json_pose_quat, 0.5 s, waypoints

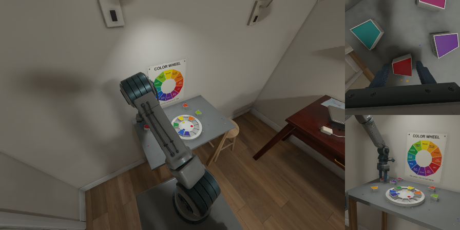R 601 63 26, 0 0 -100, -31 -95 0, 60. Base. Camera -3 118 750, 63 -28 -72, -40 -92 0
{"arm": {"position": [0.601, 0.063, 0.026], "rotation": [0.002, -0.988, 0.156, 0.000], "gripper": 0.060}, "base": [0.000, 0.000, 0.000]}

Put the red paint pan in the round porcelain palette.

{"arm": {"gripper": 0.033}}
